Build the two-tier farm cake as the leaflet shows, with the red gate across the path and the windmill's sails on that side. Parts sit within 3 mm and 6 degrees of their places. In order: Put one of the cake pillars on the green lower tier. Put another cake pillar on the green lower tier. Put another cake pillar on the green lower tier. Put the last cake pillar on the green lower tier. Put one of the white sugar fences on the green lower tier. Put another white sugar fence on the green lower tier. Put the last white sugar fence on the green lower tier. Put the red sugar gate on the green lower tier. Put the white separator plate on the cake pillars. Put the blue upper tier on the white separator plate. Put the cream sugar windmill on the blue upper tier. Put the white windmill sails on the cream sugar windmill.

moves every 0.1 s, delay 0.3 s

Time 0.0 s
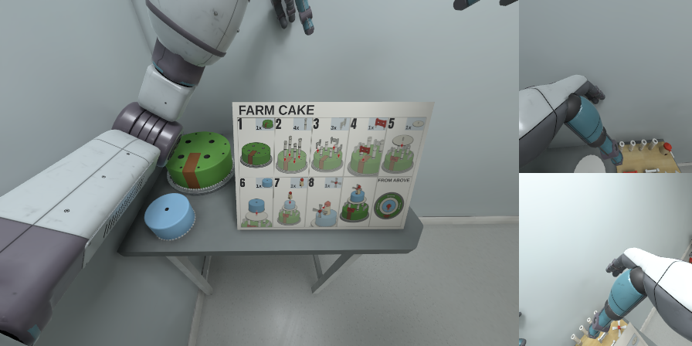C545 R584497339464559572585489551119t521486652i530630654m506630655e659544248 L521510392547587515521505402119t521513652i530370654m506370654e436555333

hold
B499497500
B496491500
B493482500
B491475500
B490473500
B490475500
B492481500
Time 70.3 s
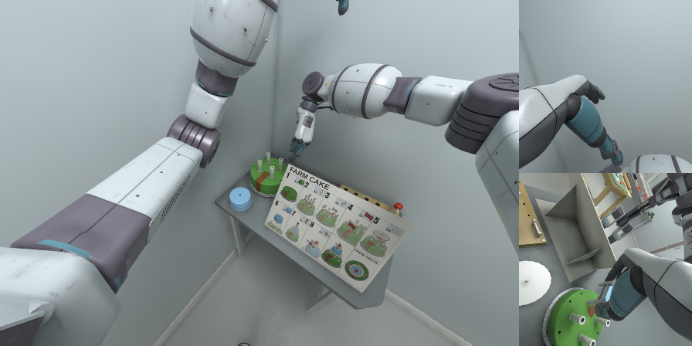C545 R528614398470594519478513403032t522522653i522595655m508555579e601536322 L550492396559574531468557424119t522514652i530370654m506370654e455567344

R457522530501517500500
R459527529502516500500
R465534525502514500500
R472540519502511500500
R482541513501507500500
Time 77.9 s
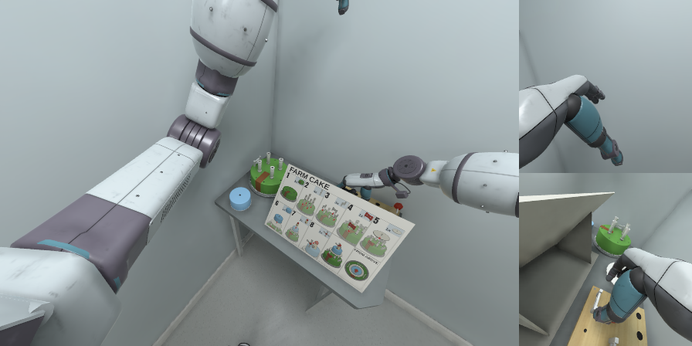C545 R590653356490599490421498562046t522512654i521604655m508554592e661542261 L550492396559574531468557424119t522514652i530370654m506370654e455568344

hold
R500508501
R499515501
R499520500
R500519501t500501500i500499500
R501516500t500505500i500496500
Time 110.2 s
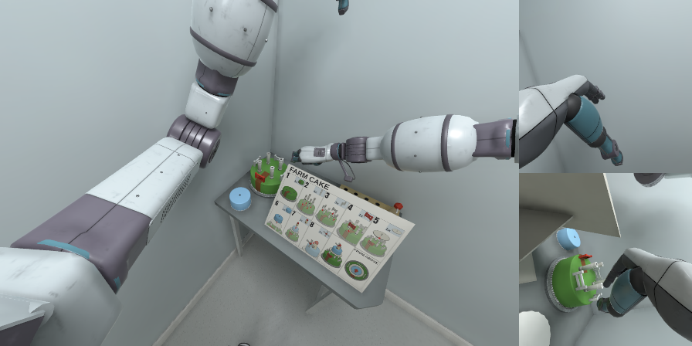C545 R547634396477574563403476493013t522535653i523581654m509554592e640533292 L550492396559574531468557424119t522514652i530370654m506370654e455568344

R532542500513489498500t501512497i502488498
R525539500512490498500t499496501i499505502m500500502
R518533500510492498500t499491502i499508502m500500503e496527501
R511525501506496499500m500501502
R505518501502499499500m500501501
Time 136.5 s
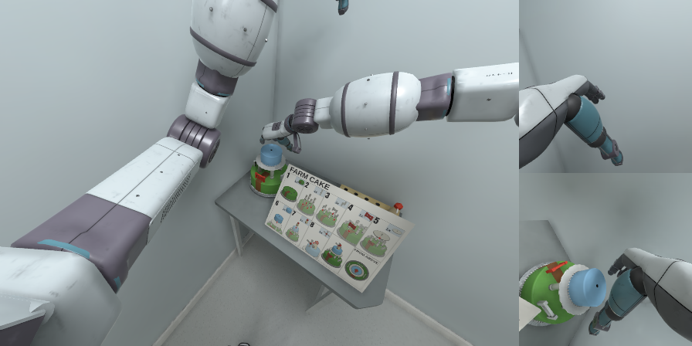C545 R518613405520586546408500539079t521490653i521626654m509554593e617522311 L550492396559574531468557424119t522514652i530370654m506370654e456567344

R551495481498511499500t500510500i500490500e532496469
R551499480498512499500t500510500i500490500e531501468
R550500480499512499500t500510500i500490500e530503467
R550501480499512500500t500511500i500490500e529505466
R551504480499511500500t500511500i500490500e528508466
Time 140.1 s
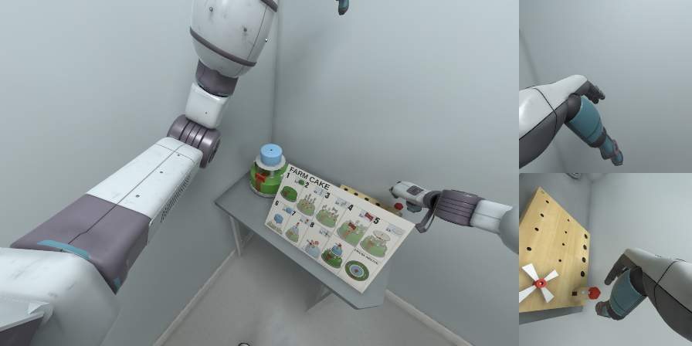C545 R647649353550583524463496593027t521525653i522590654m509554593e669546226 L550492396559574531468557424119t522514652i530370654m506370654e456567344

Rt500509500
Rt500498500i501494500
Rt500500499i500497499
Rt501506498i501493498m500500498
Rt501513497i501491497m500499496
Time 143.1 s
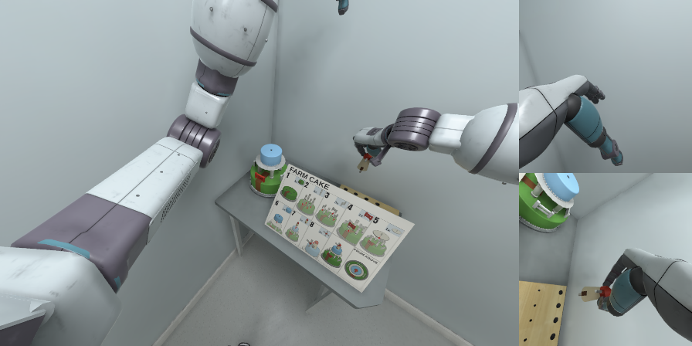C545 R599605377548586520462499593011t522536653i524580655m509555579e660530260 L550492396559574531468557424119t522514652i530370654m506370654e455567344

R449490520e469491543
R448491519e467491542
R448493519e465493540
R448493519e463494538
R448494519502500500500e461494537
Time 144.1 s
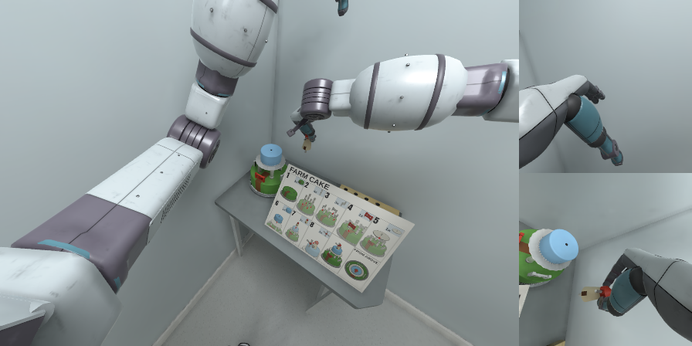C545 R545596398548585520463499593011t522536653i524580655m509555579e625521305 L550492396559575531468557424119t522514652i530370654m506370654e455568344

R456504512502500499500e461504522
R464506510502500499500e467505517
R476508507502499500500e477506511
R486510503
R494507501501500500500
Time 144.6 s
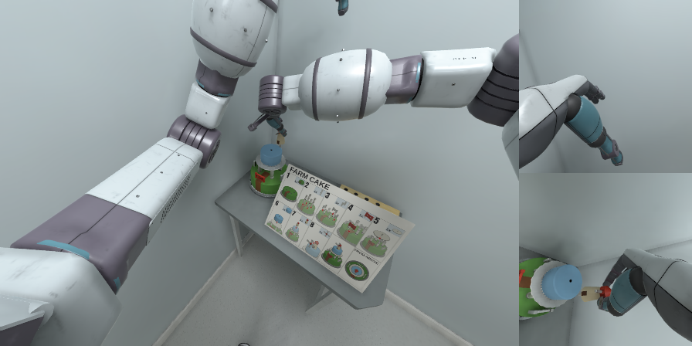C545 R518596406550584522464497593011t522536653i524580655m509555579e602521320 L550492396559574531468557424119t522514652i530370654m506370654e456568344

hold
hold
R500500500
hold
hold
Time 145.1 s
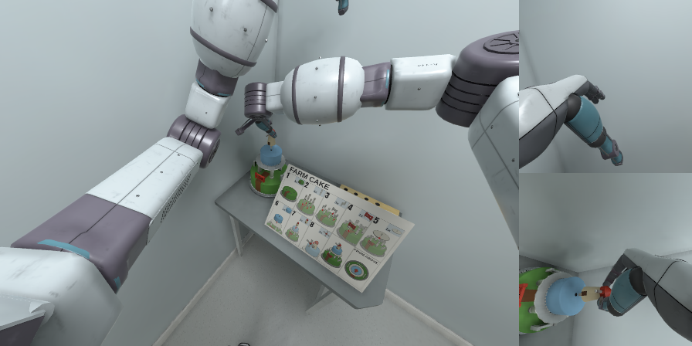C545 R510600408550583524463496593011t522536653i524580655m509555579e594524324 L550492396559574531468557424119t522514652i530370654m506370654e455568344

R501503499502499501500
R502506497504499502500
R502507497503499501500
R501504499
R500503500
R499504500
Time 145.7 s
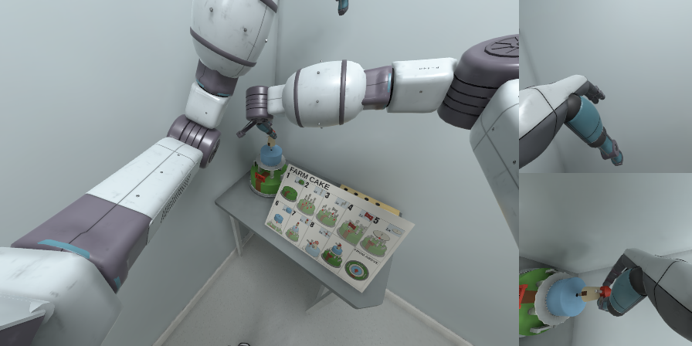C545 R511601408549583527463492592011t522536653i524580655m509555579e597525323 L550492396559574531468557424119t522514652i530370654m506370654e455568344

R499505500
R500504500
R501504500
R500503500
R500502500
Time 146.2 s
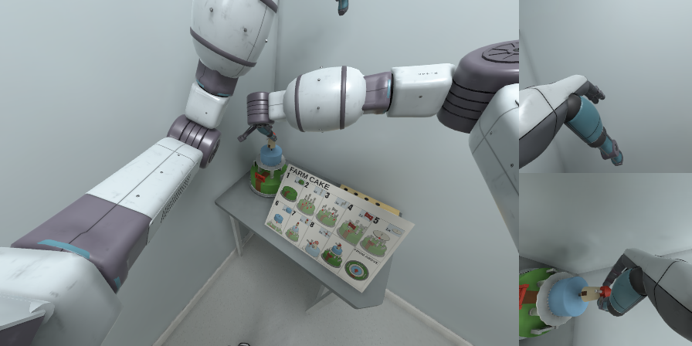C545 R511603408549583528462491592011t522536653i524580655m509555579e596526323 L550492396559574531468557424119t522514652i530370654m506370654e456568344

hold
hold
hold
hold
hold
R499505500
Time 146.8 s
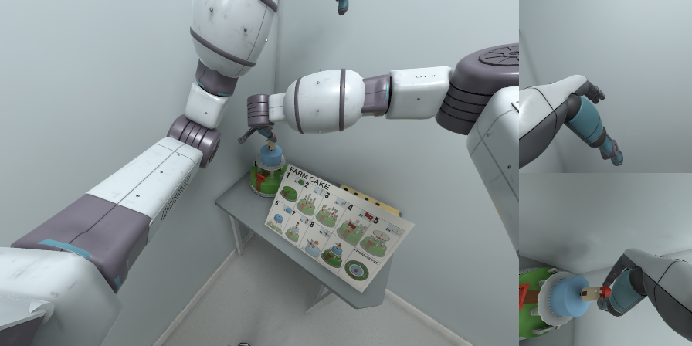C545 R511605408549583528462491592011t522536653i523580655m509555579e596527324 L550492396559574531468557424119t522514652i530370654m506370654e455568344

R499510500t501508499i501492498m500501500e499503501
R499511500t500503499i500497499e499503501
R500507500t500500499i500501500m500499500
R500504500t500499500m500499500
Ri500501500
Rt500499500
Rt500497500i500503500
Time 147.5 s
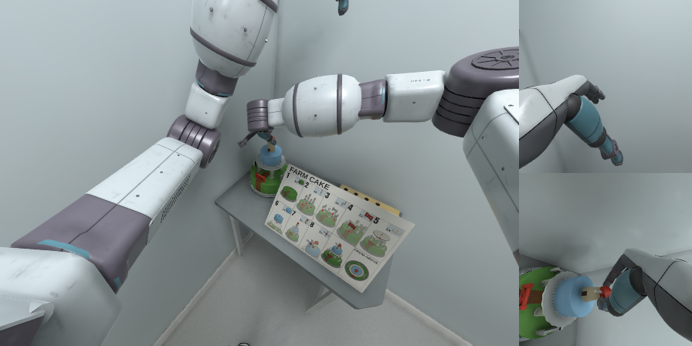C545 R511609408549583528462491592013t522535653i523581655m509555579e596529324 L550492396559574531468557424119t522514652i530370654m506370654e455567344

Rt500494500i499506500m500500504
Rt500494500i499506500m500500507
Rm500501509
Rm500500508
R500495499m500500506
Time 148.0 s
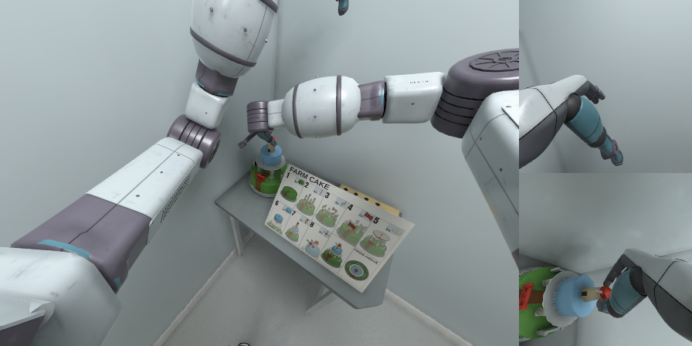C545 R511609408549583528462491592020t521530653i523586655m509554581e595529324 L550492396559574531468557424119t522514652i530370654m506370654e455568344

R501485499
R505475497m499500502
R512469492e515480490
R523473485498499501500m500500501e527480484
R536481478496498504500e544487475
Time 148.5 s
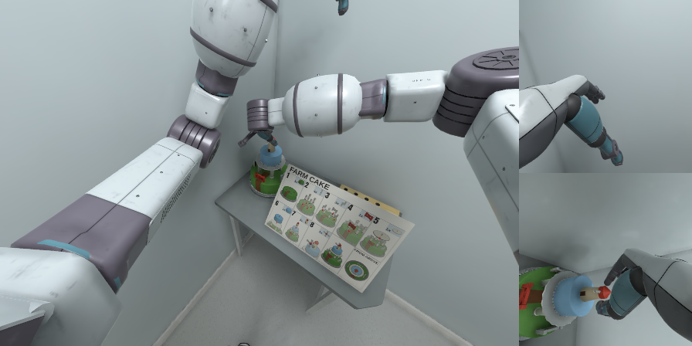C545 R511605407549583528462491592024t521527653i522589655m509554592e597526323 L550492396559574531468557424119t522514652i530370654m506370654e455567344

R545495474493496507500t500502501i500496500e555498468
R549504473492496508500t500504500i501494500e557504463
R548511473492496508500t500505500e554508461
R545516474492496508500i500496499e550511460
R544519474492496508500t499500500i500499500e547513459
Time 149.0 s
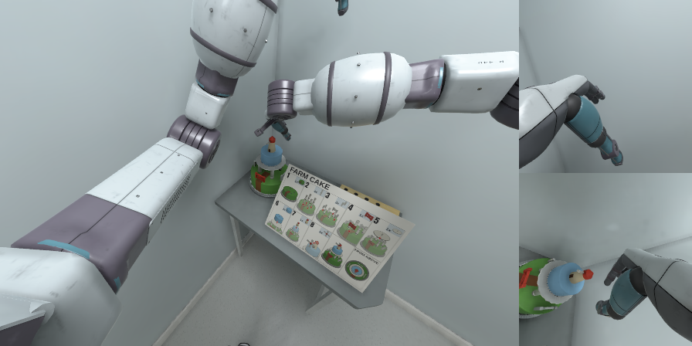C545 R527596397542587525458495591022t521528653i522587655m509554593e620522309 L550492396559574531468557424119t522514652i530370654m506370654e456568344

R544519475492496507500t500501500e544513457
R544520475493495507500i500501500e540513456
R545522476493495508500e536513455
R545524475493496508500e533514455
R544523476493496508500e529513455
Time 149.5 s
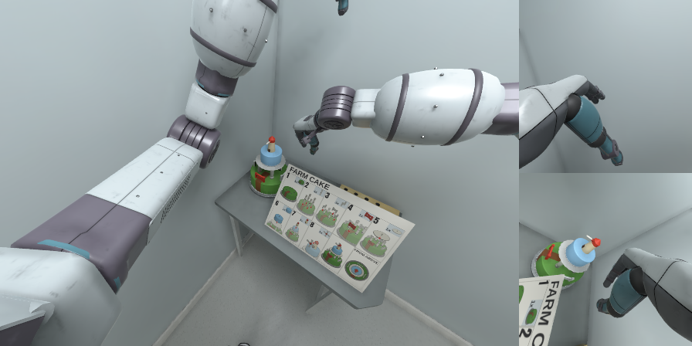C545 R550605383528595515452500588017t521532653i523583655m509554593e644528287 L550492396559574531468557424119t522514652i530370654m506370654e456568344

R543524476493496508500e525512456
R542524476493496508500e522512457
R542525476493496508500e519512460
R543525476494495508500e516512462
R544525477494495508500
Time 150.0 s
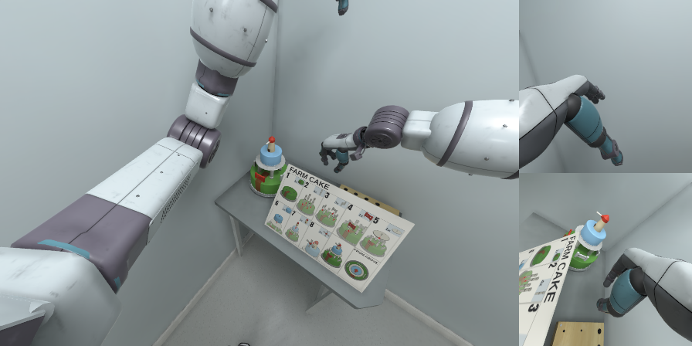C545 R571616371515599507445503583016t521532653i523583655m509554593e657534268 L550492396559574531468557424119t522514652i530370654m506370654e455568344

R543524477493496508500
R542526477493496508500
R542526477493495509500
R542527477493495509500
R542527478494495509500
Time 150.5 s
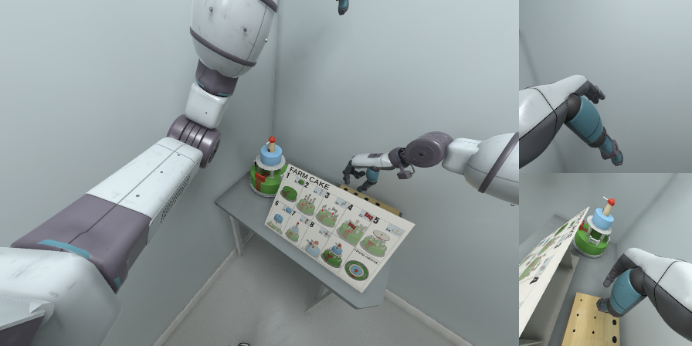C545 R593629358500600496438503578016t521532653i523583655m509554593e665541247 L550492396559574531468557424119t522514652i530370654m506370654e455568344

R541528478493495509500e502509490
R540528478493495509500e500508497
R535527481493495509500
R530525485494496508500
R522523488495497506500
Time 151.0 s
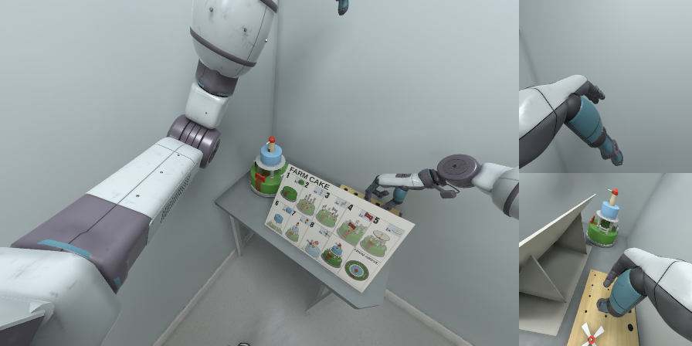C545 R616644344483597482430501572016t521532653i523583655m509554593e668548236 L550492396559574531468557424119t522514652i530370654m506370654e455568344

R515519492497498503500
R509513496
R503507498
R500503499
hold
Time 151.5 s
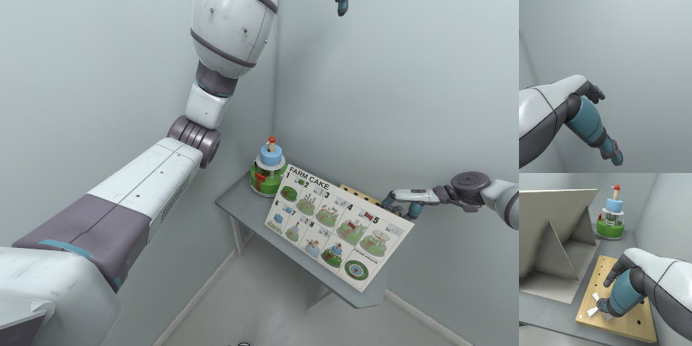C545 R629656337473593473426498567016t521532653i523583655m509554593e667554239 L550492396559574531468557424119t522514652i530370654m506370654e455568344

hold
hold
R500507500
R501514500
R501518500
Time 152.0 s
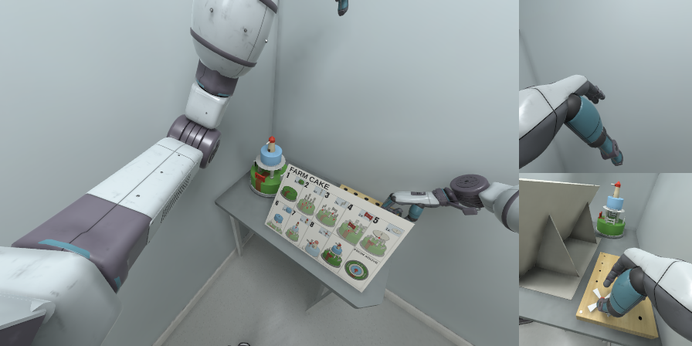C545 R629658337474593473426499567016t521532653i523583655m509554593e667554239 L550492396559574531468557424119t522514652i530370654m506370654e455568344

R501518500t500502500i500499500
R500516500t500505500i500496500e498503507
R500512500
Rt500505500i500496500
Rt499504500i500496500
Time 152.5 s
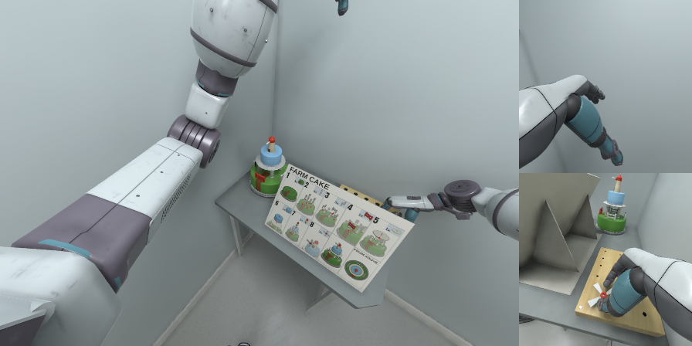C545 R629666336474593473426499567013t522535653i523582655m509554593e666557242 L550492396559574531468557424119t522514652i530370654m506370654e455568344

Rt499505500i500496500
Rt499505500i500496500
Rt500506499i501496500
R499503500t499507499i500495500
Rt499503499i500499500
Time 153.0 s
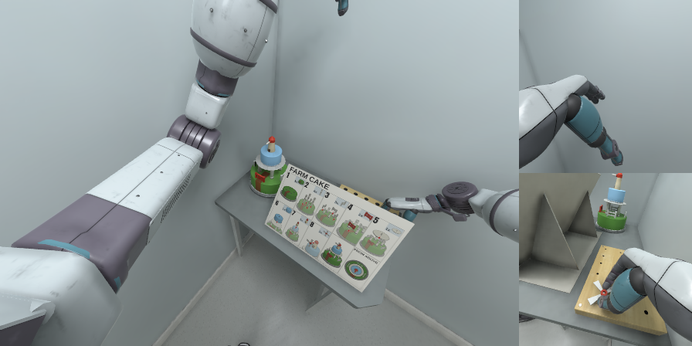C545 R630667337474593473426499567006t522539654i524576655m509554593e666557243 L550492396559574531468557424119t522514652i530370654m506370654e455568345

Rt500507498i501496498m500500499
Rt500511497i501492497m500499496
Rt500514496i502489496
Rm500500496
R499502500m500500496
Rm500500496
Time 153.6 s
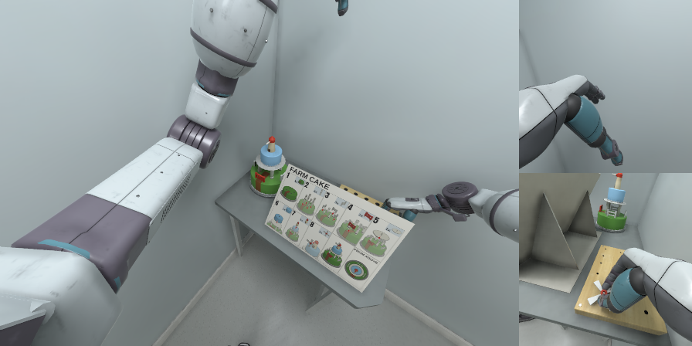C545 R630667337474593473426499567002t522541653i524573654m509554590e666557243 L550492396559574531468557424119t522514652i530370654m506370654e455568345

Ri501491497m500500496
Rm500500496
R499501500
R499497500m500500496
R499491500
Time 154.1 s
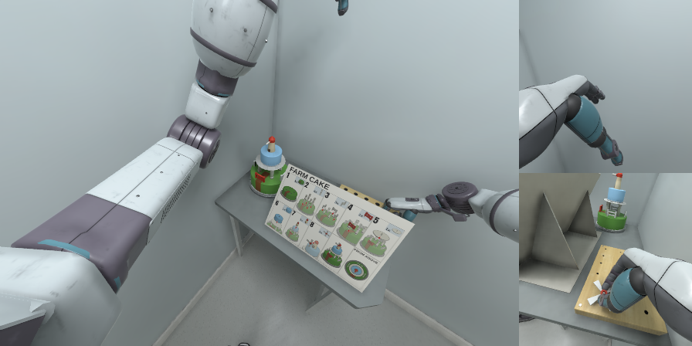C545 R630667337474593473426499567002t522541653i524573654m509554584e666557243 L550492396559574531468557424119t522514652i530370654m506370654e455568344

R499483500t501510497i501492498m500501498
R499477500t501506498i501496499m500502499
R497469500t501505499m500501500
R493462501m500500501
R487455502500500499500m500500502e504483487
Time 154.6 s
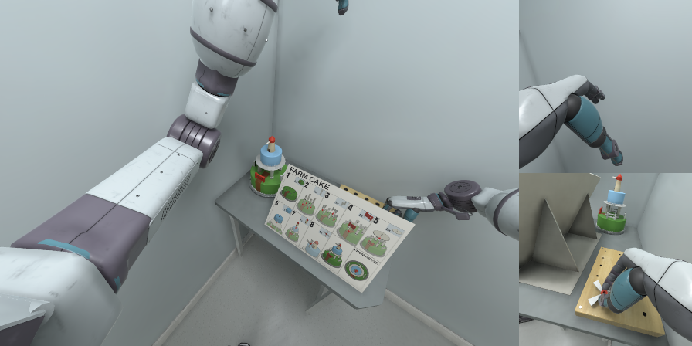C545 R629662336474593473426499567002t521542653i524574655m509555579e666555240 L550492396559574531468557424119t522514652i530370654m506370654e455567344

R482451502e504483486
R475450503500499498500t501507498i500494498e503486488
R471453503500499498500t501508498i500493498m500500499e502488492
R467455505501499497500t502510498i501492498e501488496
R464459505501499497500t502511497i502490497m500500498e500490501
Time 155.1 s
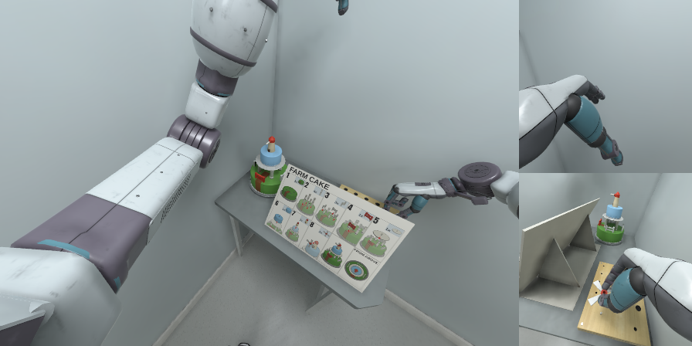C545 R623639337476593474426500568003t521541653i524574655m509556581e668547233 L550492396559574531468557424119t522514652i530370654m506370654e455568344

R460461505503499496500t502511497i502489497e500491501
R458463506506500496500t501509497i501491497e500491500
R455467506508502495500t501505498i501494498
R453468506510503494500t501504499i501495499m500500501
R452471506511503494500m500500502
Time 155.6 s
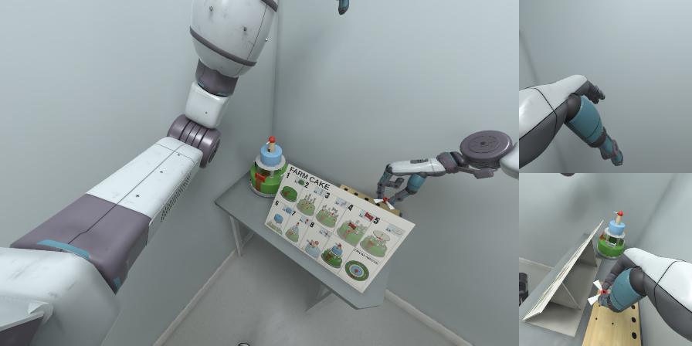C545 R604617339483596477425502566002t522542653i524574655m509556579e669541232 L550492396559574531468557424119t522514652i530370654m506370654e455567344

R451474507512503494500i500496499
R449477509513504494500e496488518
R448480509514504494500t501506498i500495498e494486523
R447482510514505494500t501507498i501494498
R447485510514505494500t501508498i501493498m500500499
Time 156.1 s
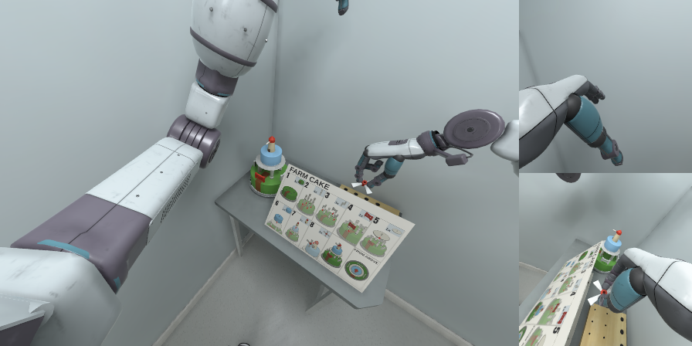C545 R579601344494600497429498570003t522541653i524574655m509556580e667537238 L550492396559574531468557424119t522514652i530370654m506370654e455567344

R447489511515506494500t501509498i501491498
R446492513516506494500t501510497i501490497e482496551
R446494514517507495500t501511497i502489497m500500499e476500557
R447497515518507495500e470506561
R449500516519507496500e465513562
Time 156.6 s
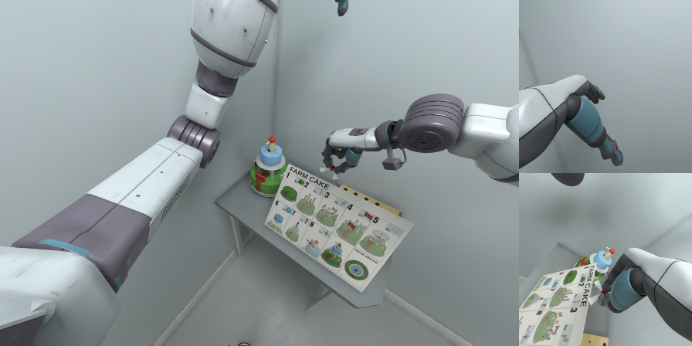C545 R552593351507597523435487575002t522542653i524574655m509556580e661532260 L550492396559574531468557424119t522514652i530370654m506370654e455568345

R451504517519506497500e460519562
R454508518518506497500e457525559
R457510519519506497500e453528555
R460512520519506498500e453530548
R464517520519505498500e453534541
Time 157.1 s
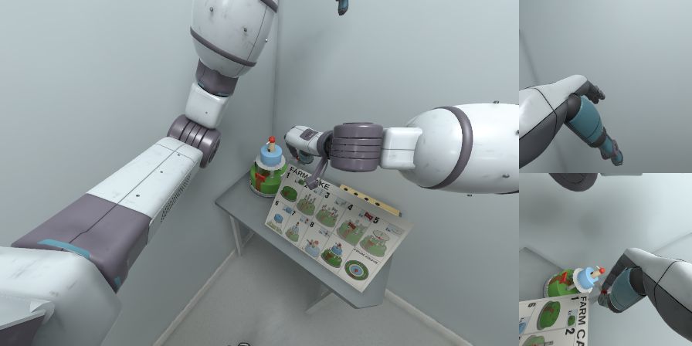C545 R528592359516586548442469575002t522542653i524573655m509556579e646536286 L550492396559574531468557424119t522514652i530370654m506370654e456568344

R468518522520505498500e456535534
R472520523520505498500e458534528
R477522525519504498500e462533522
R482523526519503498500e466531517
R488523528519503498500e471528512
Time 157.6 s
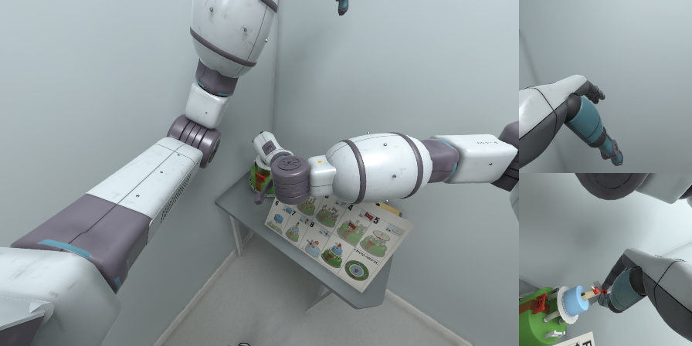C545 R507596370524565572447446566002t522542653i524573655m509556579e622551309 L550492396559574531468557424119t522514652i530370654m506370654e456567344

R494522529519503497500e474524509
R500519526516503497500e481518505
R505515523513503497500e487513503
R508508519508502498500t502509497i501491497e494506501
R508505515504501499500t501506498i500495498
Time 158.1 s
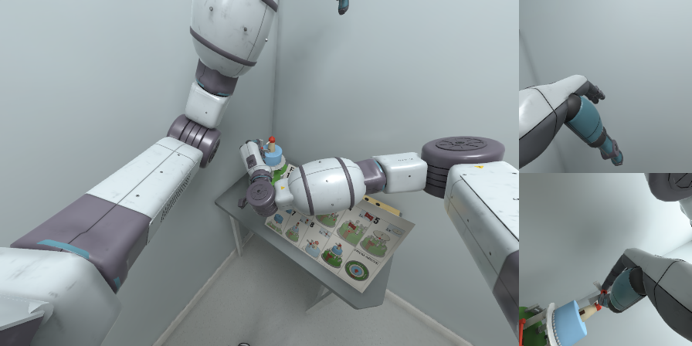C545 R498606386530534589449427545002t522542653i524573655m509556579e603568318 L550492396559574531468557424119t522514652i530370654m506370654e455567344

R506502509t501505499i500496499m500500501
hold
R501500501m500500502
Rt501505499
hold
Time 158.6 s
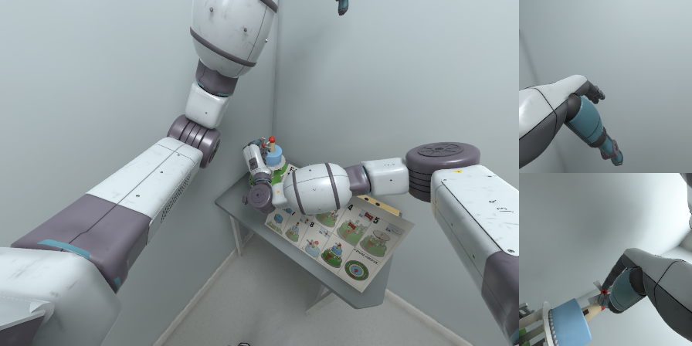C545 R501609394533524591449424539003t522542653i524574655m509556579e602570318 L550492396559574531468557424119t522514652i530370654m506370654e455568344

hold
R502500501500501499500
R503500502501503497500
R503500502
R502500502
R502500503
